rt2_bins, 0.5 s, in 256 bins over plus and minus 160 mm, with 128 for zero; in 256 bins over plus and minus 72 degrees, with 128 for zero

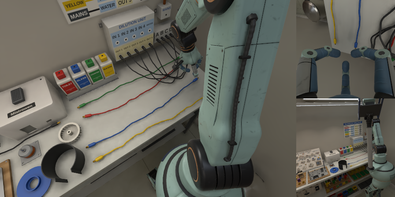R 333 -285 153, -24 -30 -92, 91 -41 -10, 27, tips 0 -22 132, 18 11 133, -19 11 133. Base. Head -32 58. Camera 28 174 695, 45 -28 -85, -53 -85 0

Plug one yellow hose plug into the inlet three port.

0 107 117 112 124 152 172 206 128 128 128 128 128 128 128 128 128 128 128 128 128 128
